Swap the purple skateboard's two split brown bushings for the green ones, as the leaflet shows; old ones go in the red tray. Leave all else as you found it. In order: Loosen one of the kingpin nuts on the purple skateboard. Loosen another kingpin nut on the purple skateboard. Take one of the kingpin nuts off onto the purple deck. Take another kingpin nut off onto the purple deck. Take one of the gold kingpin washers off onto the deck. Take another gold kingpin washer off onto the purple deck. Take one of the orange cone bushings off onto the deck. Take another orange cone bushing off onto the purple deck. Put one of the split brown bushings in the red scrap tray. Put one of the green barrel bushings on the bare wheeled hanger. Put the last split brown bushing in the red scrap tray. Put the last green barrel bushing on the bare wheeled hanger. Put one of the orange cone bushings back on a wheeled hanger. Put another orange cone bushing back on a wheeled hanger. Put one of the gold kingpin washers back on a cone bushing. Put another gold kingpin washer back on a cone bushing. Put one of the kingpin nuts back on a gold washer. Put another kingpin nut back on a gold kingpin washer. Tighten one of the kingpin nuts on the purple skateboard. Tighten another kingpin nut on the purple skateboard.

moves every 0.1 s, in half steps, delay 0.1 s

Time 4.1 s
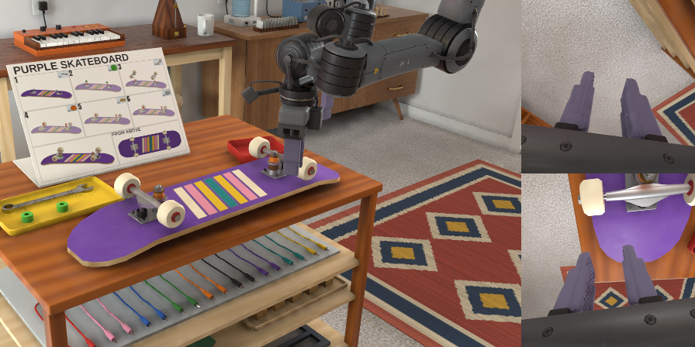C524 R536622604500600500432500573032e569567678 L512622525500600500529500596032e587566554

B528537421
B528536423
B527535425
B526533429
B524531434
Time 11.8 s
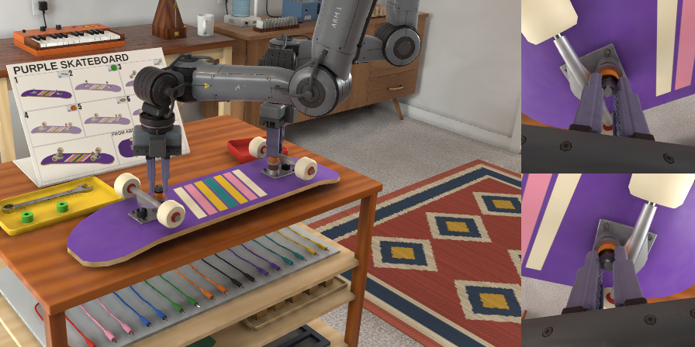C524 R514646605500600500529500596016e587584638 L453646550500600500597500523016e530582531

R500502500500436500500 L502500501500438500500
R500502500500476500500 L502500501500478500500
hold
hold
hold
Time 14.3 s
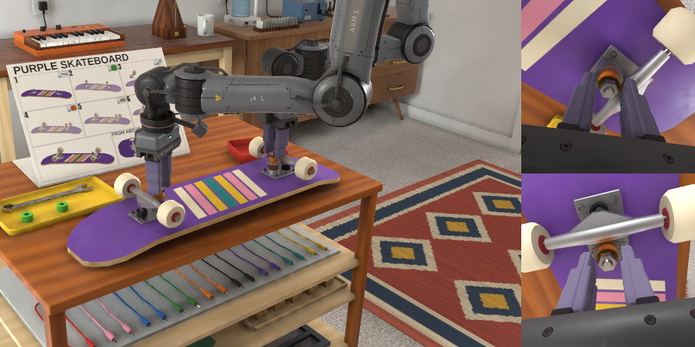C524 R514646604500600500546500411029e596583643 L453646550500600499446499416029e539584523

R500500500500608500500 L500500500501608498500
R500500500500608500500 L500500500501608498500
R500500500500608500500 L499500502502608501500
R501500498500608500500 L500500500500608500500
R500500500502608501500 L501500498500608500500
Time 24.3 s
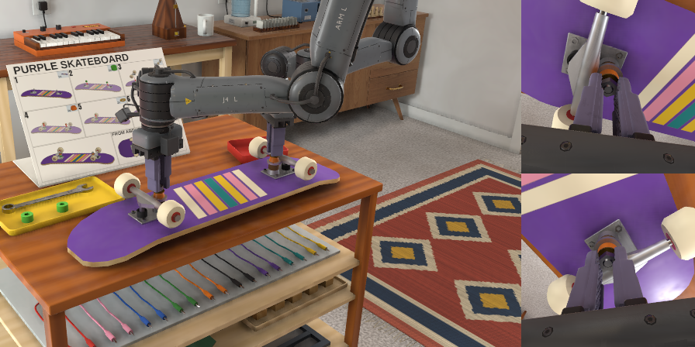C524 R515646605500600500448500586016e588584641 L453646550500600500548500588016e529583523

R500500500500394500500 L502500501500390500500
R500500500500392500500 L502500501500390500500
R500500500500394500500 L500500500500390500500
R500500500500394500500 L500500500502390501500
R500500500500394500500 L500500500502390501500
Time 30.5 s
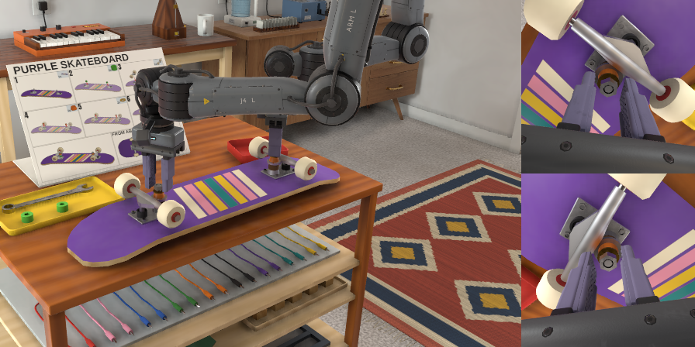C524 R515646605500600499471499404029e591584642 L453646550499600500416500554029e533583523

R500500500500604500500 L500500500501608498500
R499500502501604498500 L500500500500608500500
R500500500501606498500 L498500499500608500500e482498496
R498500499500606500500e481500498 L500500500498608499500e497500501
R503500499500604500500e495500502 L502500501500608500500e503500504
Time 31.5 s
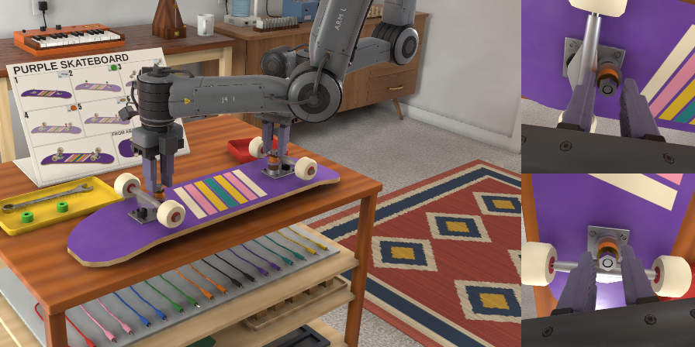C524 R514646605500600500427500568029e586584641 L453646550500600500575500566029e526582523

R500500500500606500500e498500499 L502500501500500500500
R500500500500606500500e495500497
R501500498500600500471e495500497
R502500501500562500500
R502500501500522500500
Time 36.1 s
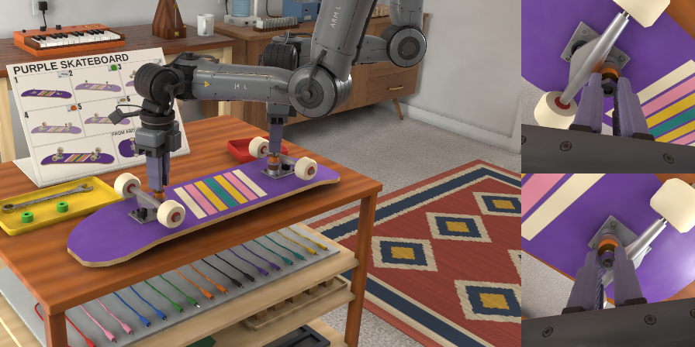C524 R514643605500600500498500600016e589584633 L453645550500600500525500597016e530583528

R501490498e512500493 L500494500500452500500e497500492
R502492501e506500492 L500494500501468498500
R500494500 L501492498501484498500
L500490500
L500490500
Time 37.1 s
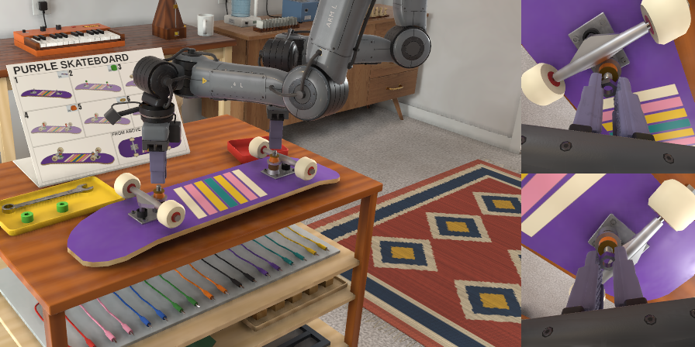C524 R515641605500600500498500600016e591583631 L453641550500600500498500600016e527582523

R476488504500544500500 L522486495500544500500
R467490504500566500500 L531492491500566500500
R462496506502580501500 L537498491500580500500
R460500509502586501500 L542500496500586500500
R461502508499586502500 L541502493500586500500
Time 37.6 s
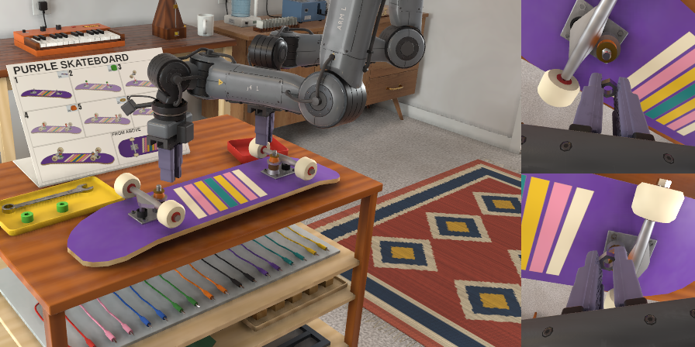C524 R506640606501600500558499582016e586584631 L462639548500600499558500581016e537583515

R461506508499586502500 L537508491502586501500
R465516508500582500500 L535518492502582501500
R471536508500552500500 L530536497500552500500
R478554505502520501500 L521554497500520500500
R488564503 L512566499
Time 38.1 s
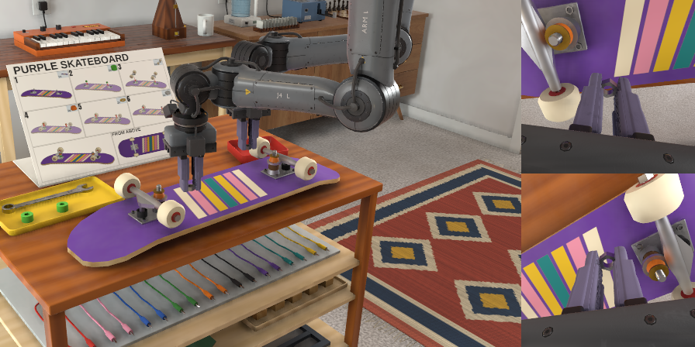C524 R497646608501600500593499537016e581584635 L470645547500600500593500537016e549583516

R497566501499500502500 L504566500e521498553
R503552499 L500550500e508498535
R500532500497500501516 L499532497500500500516
R498514499500500500500 L500514500
L500504500
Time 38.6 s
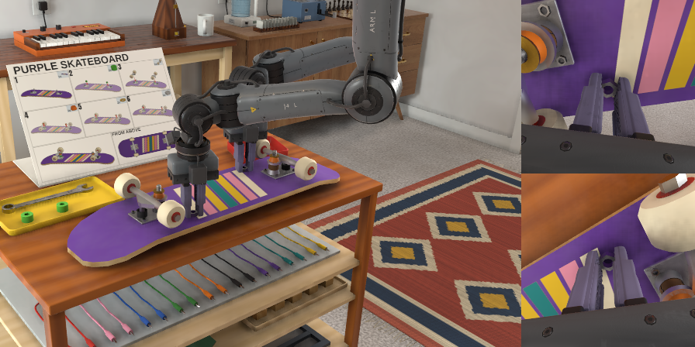C524 R496659608500600500593500536016e575583642 L471659547500600500593500536016e553583529

hold
L500500500
R500500500
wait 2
R500482500 L500482500
R500460500 L500462500
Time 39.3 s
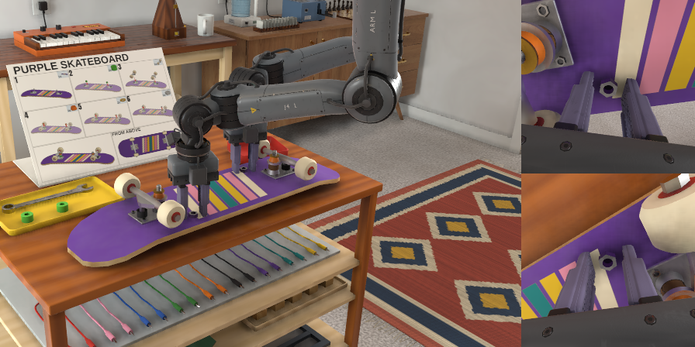C524 R496659608500600500593500536032e575583642 L471659547500600500593500537032e554583528

R501438498 L499440497
R501426498 L498424499
R505430498500504500500 L493428501500506500500
R514442498500514500500 L486442502500514500500
R526466497501542498500 L475466506500540500500
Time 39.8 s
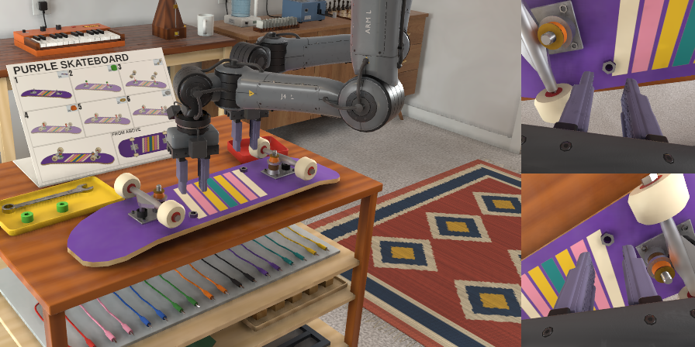C524 R497642607500600500594501534032e582584633 L470642547500600500594500533032e548583513

R534488494501568498500 L466488506500566500500
R538500494500576500500 L463498509501578498500
R539504492500578500500 L463500509500578500500
R537504491500580500500 L462504506500578500500
R537502491500578500500 L462504506500578500500
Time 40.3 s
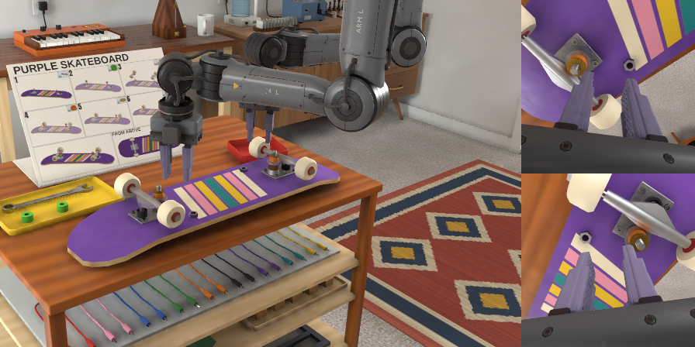C524 R506639606500600500597500477032e590584636 L461639548500600500597500477032e544584517

R536504495500574500500 L464502509500574500500
R531504495500564500500 L470502508500564500500
R518502495500538500500 L480502504500538500500
R505500498
L500500500502502501500
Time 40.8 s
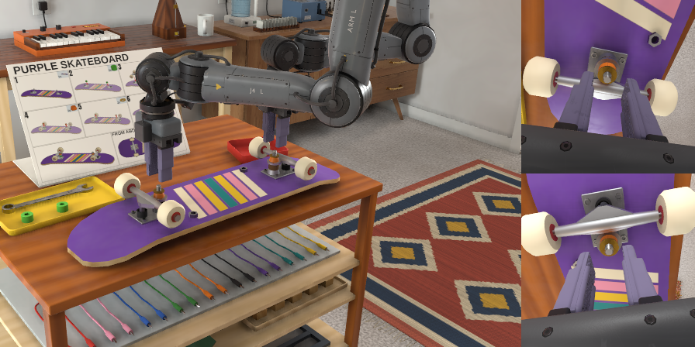C524 R514640605500600500566500425032e597583642 L453640550500600500566499425032e538584522

R500500500500500500500
hold
R500500500
R500504500 L499502497
R500520500 L499518497
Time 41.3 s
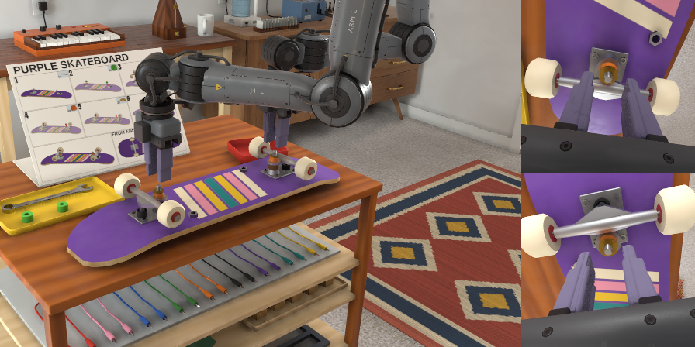C524 R514640604500600500566500425032e597583643 L453640550500600500566500425032e539584522

R500534500 L500536500
R499536502 L499536502
R499530502 L500528500
R500516500 L500516500
hold
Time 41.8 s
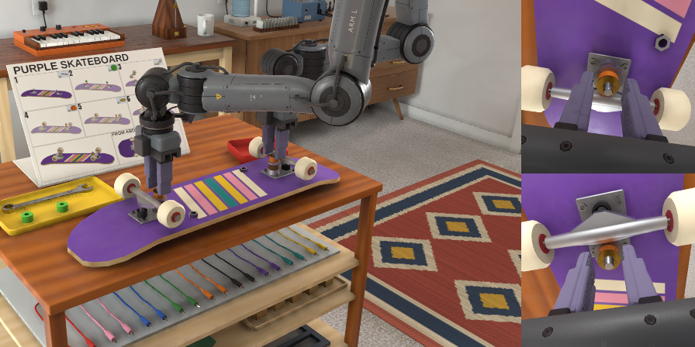C524 R514648605500600500566500425032e596583643 L453647550500600500566500425032e539584524

hold
R500500500500500500468 L500500500500500500468
hold
hold
hold
hold
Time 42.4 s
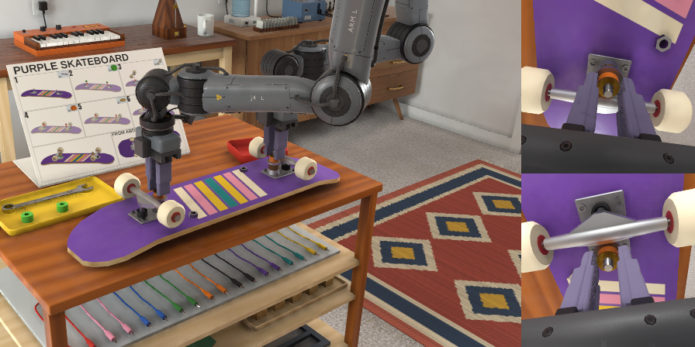C524 R514648605500600500566500425023e596583643 L453648550500600501566500425023e539584524

hold
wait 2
R500482500 L500482500
R495464496 L504464502
R476466477 L524466520
R455482460 L545482540
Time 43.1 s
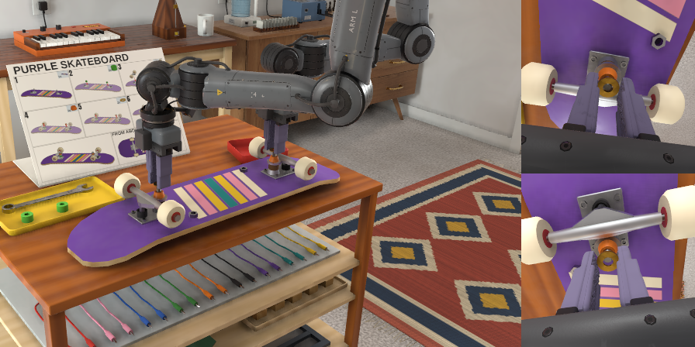C524 R512642602500600500566500425023e594583642 L455642552500600501566501425023e540584523

R459524465 L541526535
R474564476 L524566523
R489574490 L514576513500500500500
R496564498 L505562504
R500546500 L500544500
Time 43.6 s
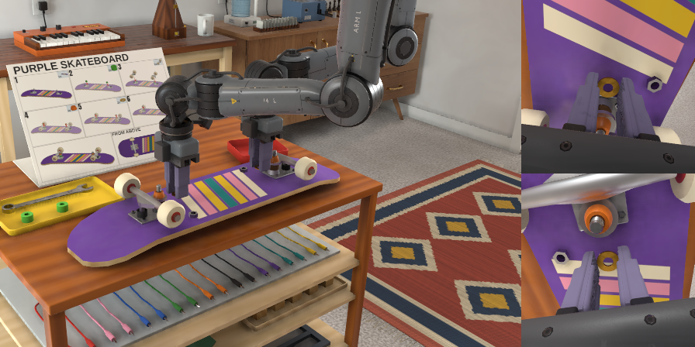C524 R506654597500600501566500425023e585584639 L461654558500600500566500425023e544584524

R500530500499500502510 L500528500500500500510
R500514500500500500509 L500514500500500500509
R502504501 L498504499
R500502500
hold
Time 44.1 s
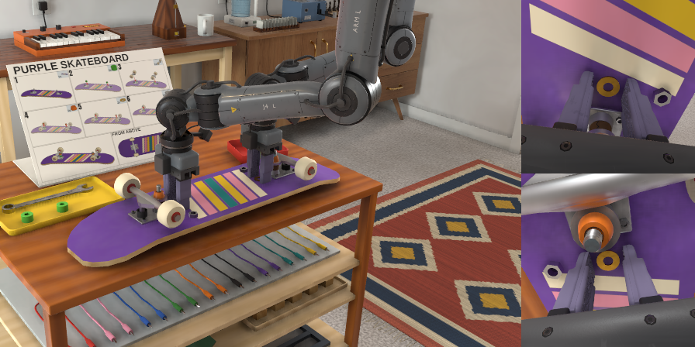C524 R506660597500600500566500425032e583584639 L461660557500600500566500425032e543584526

hold
L500500500
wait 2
R500482500 L500480500
R500458500 L500458500
R500432500 L500434500
R503418504500500500497 L496418498500500500497
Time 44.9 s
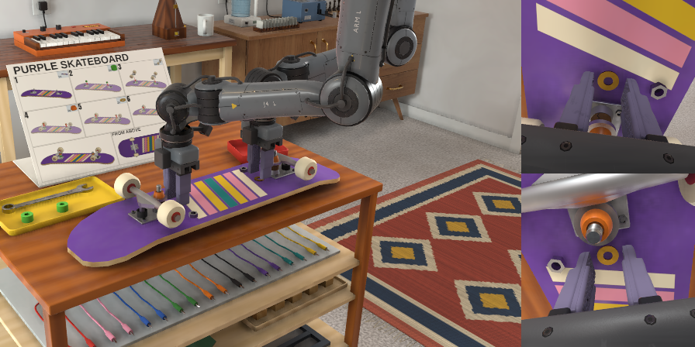C524 R506653597500600500566500425032e585584639 L461653557500600500566500425032e544584523

R518428518 L481426484
R535448533 L467446468
R541474535 L461474466
R534496530 L466496470
R521504517 L481504484
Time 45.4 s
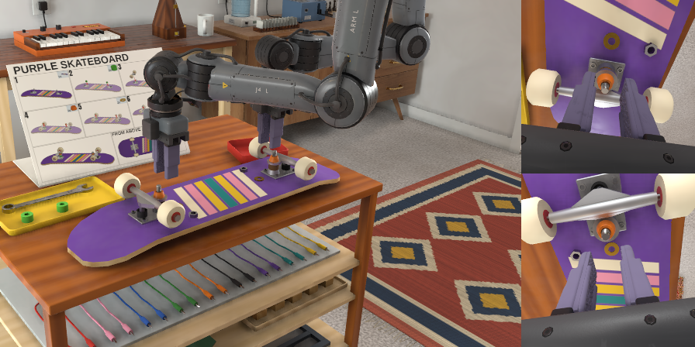C524 R513639603500600500566500425029e596583642 L454639551500600500566500425029e539584522

L494502495
hold
hold
R500516500 L500514500
R500530500 L500532500
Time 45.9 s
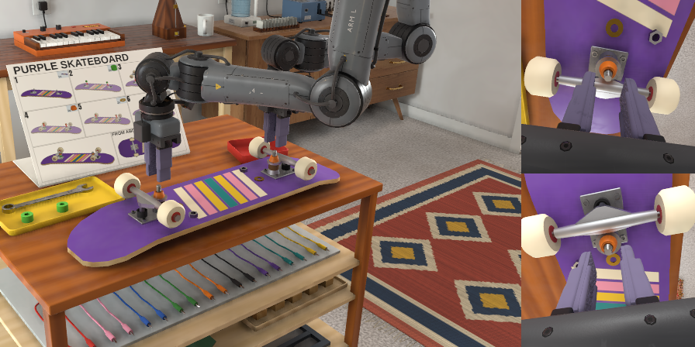C524 R514640604500600500566500425029e597583642 L453640550500600500566500425029e538584522

R500538500 L500540500
R500540500 L500540500
R499534502 L500534500
R499524502 L500524500
R500512500 L500512500
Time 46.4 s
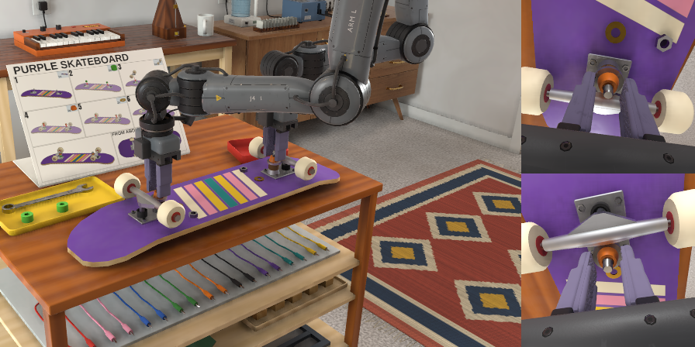C524 R514650605500600500566500425029e595583643 L453650550500600500566500425029e538584525

hold
R501502498500500500471 L501500498500500500471
hold
L500502500
hold
hold
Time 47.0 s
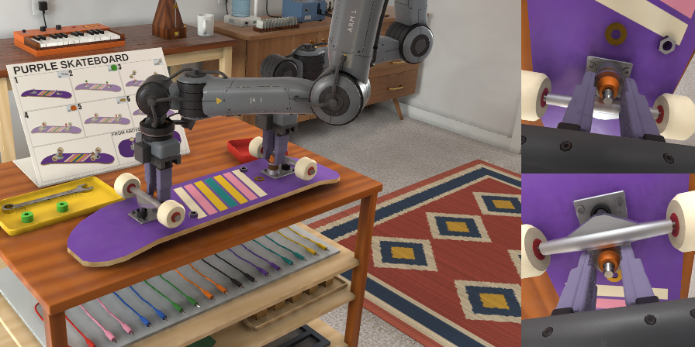C524 R514651604500600500566500425025e595583643 L453651550500600500566500425028e538584525

hold
hold
hold
R499484502 L500484500
R501466498 L501464503
R502452481 L498452517
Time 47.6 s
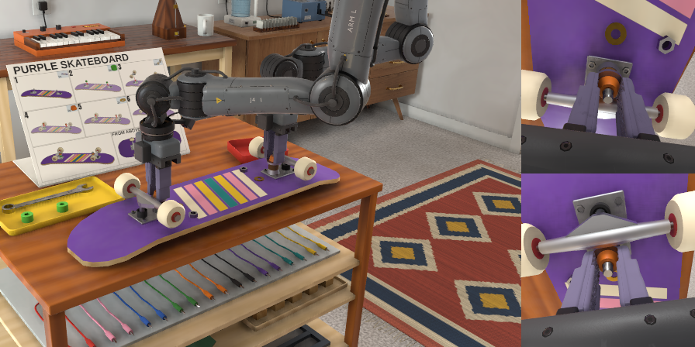C524 R514648605500600500566500425022e596583643 L453648550500600500566500425023e539584524

R501452461 L498452541
R503470426 L495470575
R504504418 L494504581
R505542436 L495542564
R502570463 L497570539
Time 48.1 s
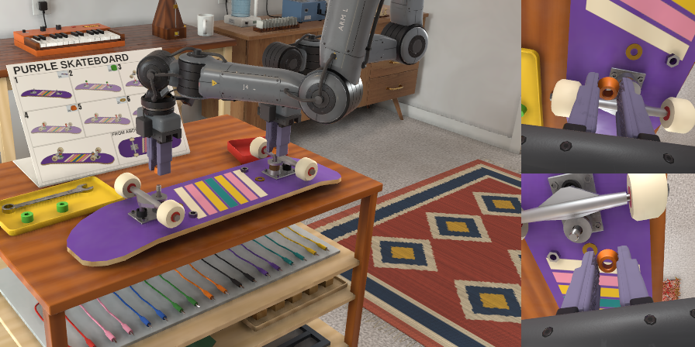C524 R515643589500600501566501425022e589584641 L451643565500600500566500425023e532583528

R503572484 L500572518
R502558496 L500560504
R500542500 L500542500
R500528500500500500510 L501528498500500500510
R500514500 L500514500
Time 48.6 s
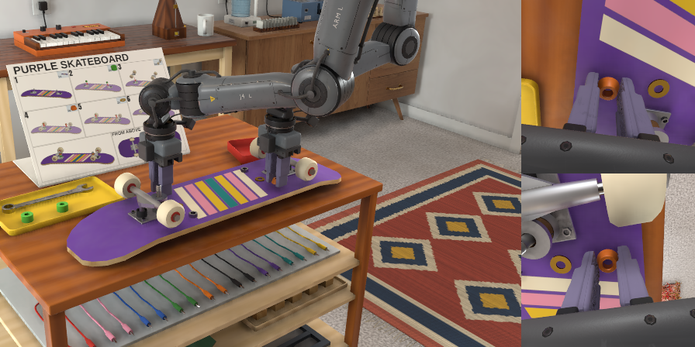C524 R516659586500600500566500425022e586584640 L451659568500600500566500425023e531582533

hold
R500502500
hold
hold
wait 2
R500482500
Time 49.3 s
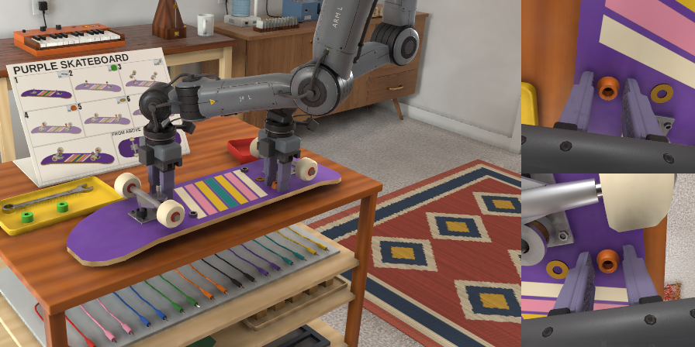C524 R516660586500600500566500425032e586584640 L451660568500600500566500425033e531582533

R500458500
R500432500
R499416506 L500496500
R495424529 L500478500
R488442556500500500500 L500454500
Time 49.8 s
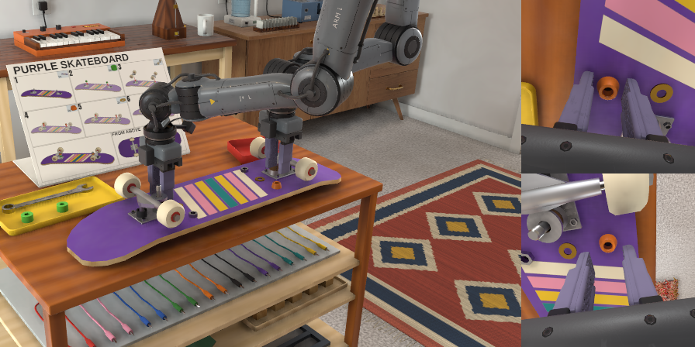C524 R515644587500600500566500425032e589584641 L452659568500600500566500425033e531582533

R483470581 L500426500
R481490595 L505410503500502500540
R482500602 L533424518500520500540
R482500602 L564452538500540500540
R483502603 L586480551498556499540
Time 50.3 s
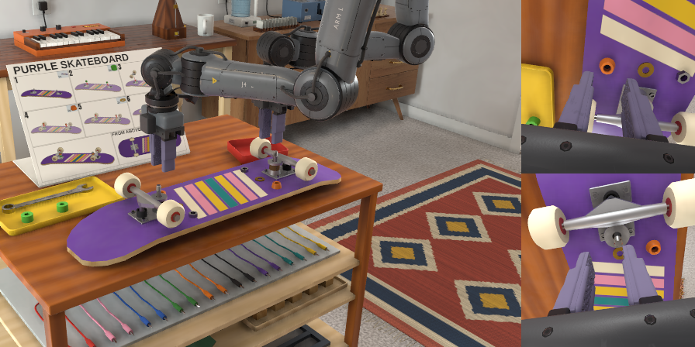C524 R511638609500600500566500425032e596583640 L454641570499600500561501421033e533583527

R480500601 L592496553498564499537
R480500601 L595500557501566498500
R481500600 L595500555501566498500
R480500601 L597500556500566500500
R478498600 L595500557500566500500
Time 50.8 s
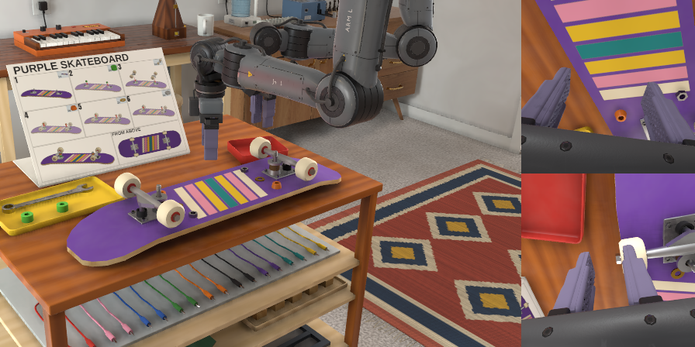C524 R506638640500600500566500425032e595583634 L482638586500600500501500400079e543584519

R481500600 L595502557501566498500
R481500593 L595500557501566498500
R487500574 L593500556501564498500
R489498550 L586500553501560498500
R494498526 L570500543501550498500
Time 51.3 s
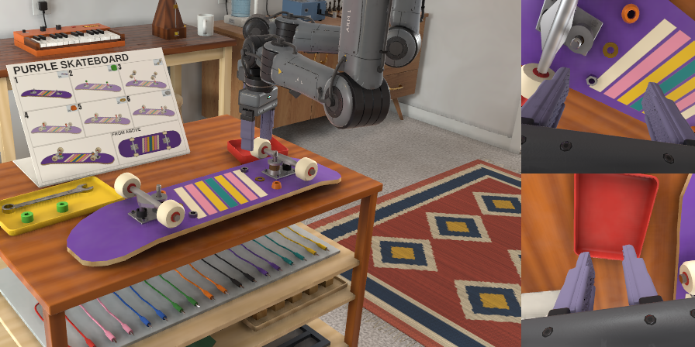C524 R501638662500600500566500425032e587584634 L506638600500600500447500415079e545584518

L550500529500536500500
L526500515500518500500
L507500503
hold
hold
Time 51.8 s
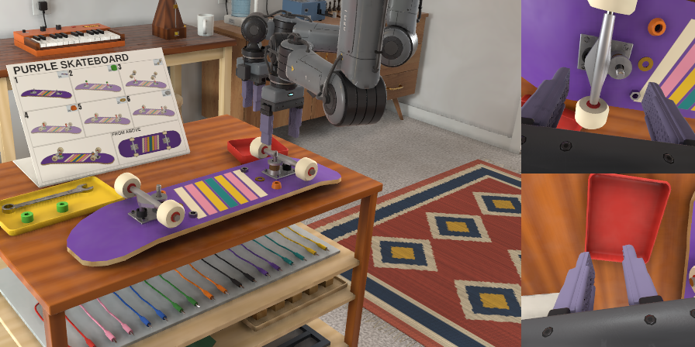C524 R501638665500600500566500425032e585584635 L517638607500600500425499434079e544584521

L501520498
L502540496
L500554496500502500500
L498558499
L500546500
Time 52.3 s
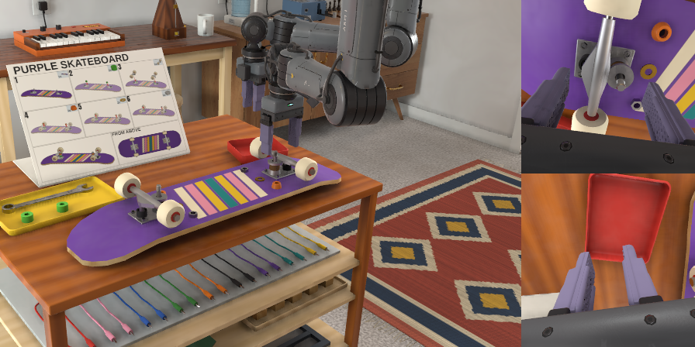C524 R501638665500600500566500425032e585584635 L517646606500600500425500434079e544584520

L502530501
L500516500
L500504500
hold
L501500498500500500460
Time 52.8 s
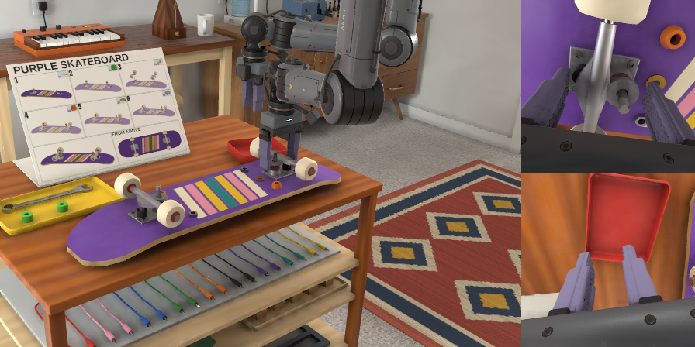C524 R501638665500600500566500425032e585584635 L517653607500600500425500434079e543584521

L500500500500500500460
L500500500500500500460
hold
L500500500500500500460
L500500500500500500490
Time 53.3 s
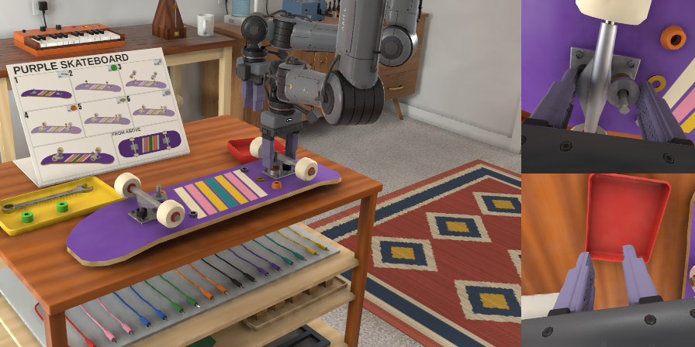C524 R501638665500600500566500425032e586584635 L518653607500600500425500434064e543584521

L500500500500500500490
L500500500500500500490
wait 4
L498482499
L498460499
L499438502
L496424500
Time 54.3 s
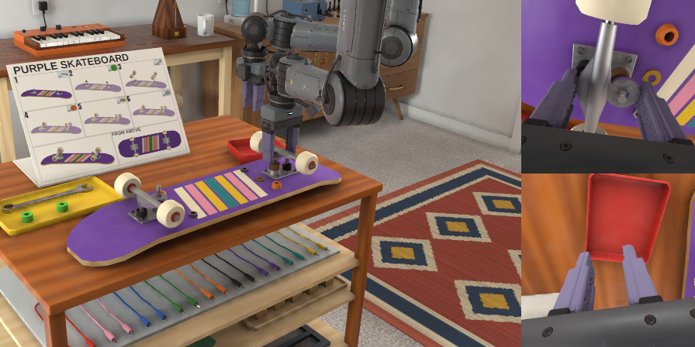C524 R501638665500600500566500425032e585584635 L518645606500600500425500434064e544584520

L475432492
L452454484e515500510
L435476478e514500513
R501500498500500500507 L427492476e503500512
R504502482 L424498474e496500513
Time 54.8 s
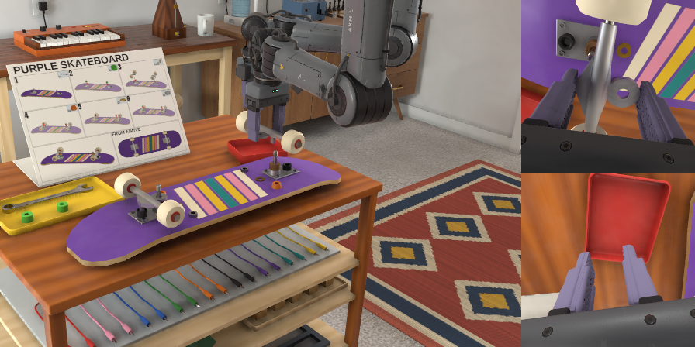C524 R501638665500600500566500425032e586584635 L504635602500600500425500434064e546584522

R508502461 L422498473e491500514
R514504438 L422496473
R519504420 L422498473
R522504408 L425498472
R522504404 L424496474
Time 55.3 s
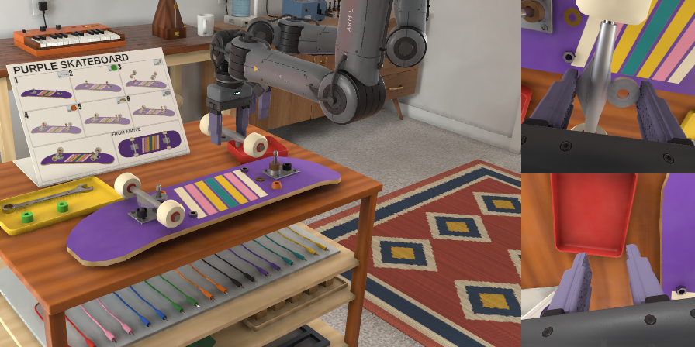C524 R504639650500600500566500425039e592584635 L485635595500600500424500434064e544584526

R522504404 L422498473
R522504404 L422498473
R522504404 L424496474
R521504406 L425496475
R519504407 L437498478
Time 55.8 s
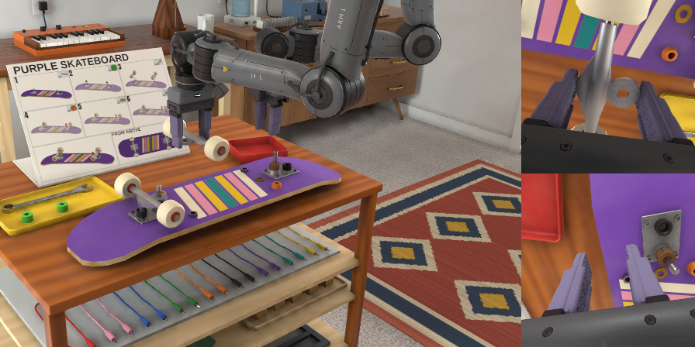C524 R511640620500600501566501425039e599583640 L462635587500600500424500434064e533583532

R518504413 L454498484
R515502432 L478496491
R512502452
R508502475
R502500492
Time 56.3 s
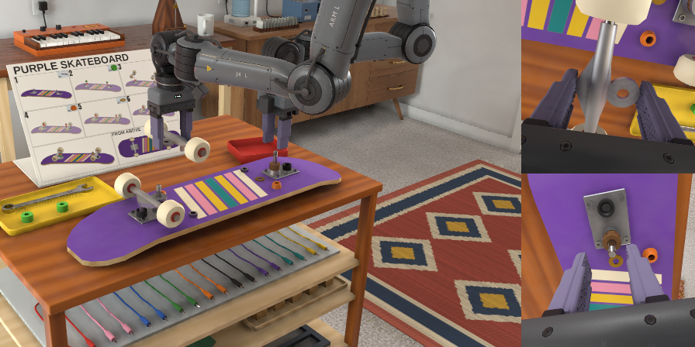C524 R515641604500600501566500425039e597583643 L456635585500600500424500434064e530582533

hold
hold
R500518500
R500538500
R499550502
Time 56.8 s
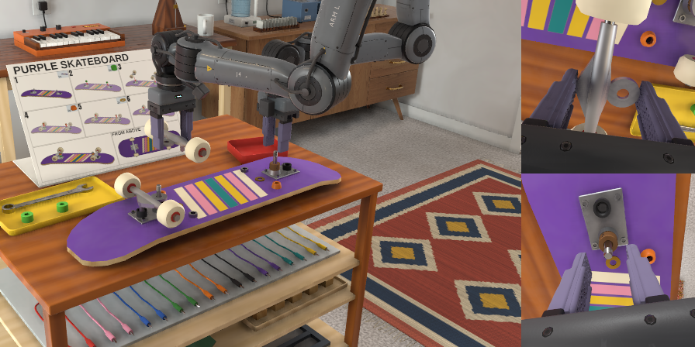C524 R515645604500600500566500425039e596583643 L456635585500600500425500434064e530582533

R499554502
R500544500
R500530500
R500514500
hold
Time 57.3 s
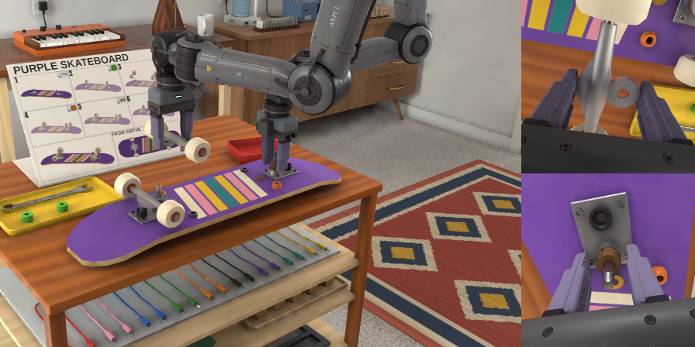C524 R515655604500600500566500425039e595583644 L456635585500600500425500434064e530582533

hold
R500500500500500500460
R500502500
hold
hold
hold
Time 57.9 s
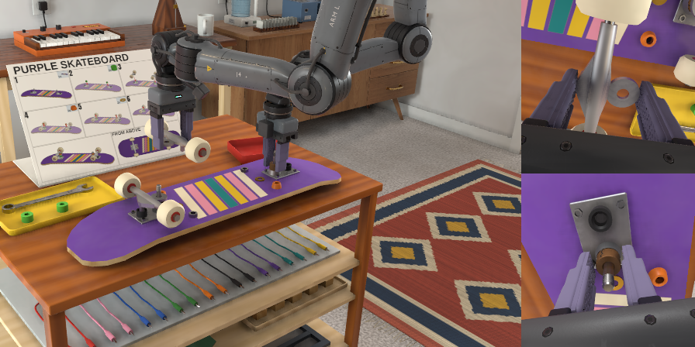C524 R515655604500600500566500425024e595583644 L456635585500600500425500434064e530582533

hold
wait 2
R498480499
R498456499
R497432505
R495420515
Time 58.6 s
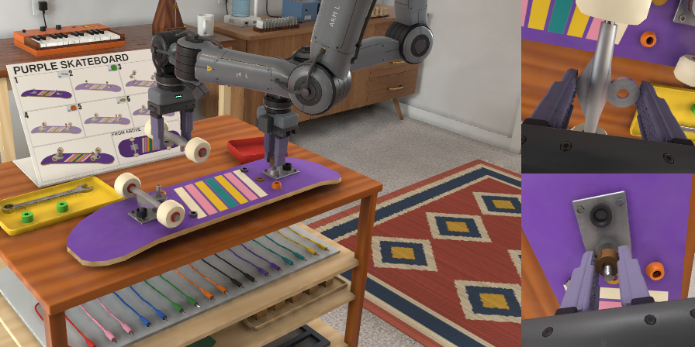C524 R515648604500600500566500425024e596583643 L456635585500600500425500434064e530582533

R485444550500502500500
R476478586500504500500
R472498600500504500500
R472504600501504498500
R472504600503506499500 L498498499
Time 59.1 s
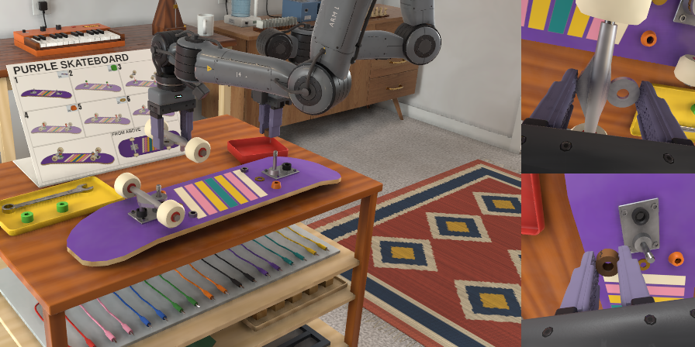C524 R510639623500600499564499423024e598583637 L456635585500600500425500434064e530582533

R471504601502506501500
R470504603502506501500
R473508598
R474522590502504501500
R479536576500504500500
